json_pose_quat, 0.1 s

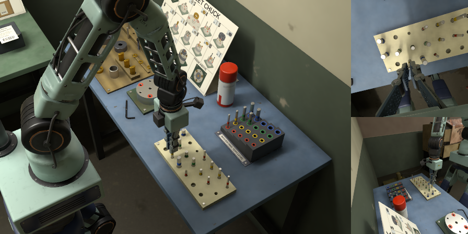R 364 4 61, 1 1 -100, 0 -100 -1, 7. Base. Camera -52 -704 1080, 35 58 -74, 85 -52 -1
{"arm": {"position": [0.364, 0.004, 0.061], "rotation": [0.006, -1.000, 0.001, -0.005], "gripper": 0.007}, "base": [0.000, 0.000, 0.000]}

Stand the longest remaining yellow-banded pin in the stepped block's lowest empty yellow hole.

{"arm": {"position": [0.364, 0.004, 0.063], "rotation": [0.005, -1.000, 0.000, -0.004], "gripper": 0.000}}
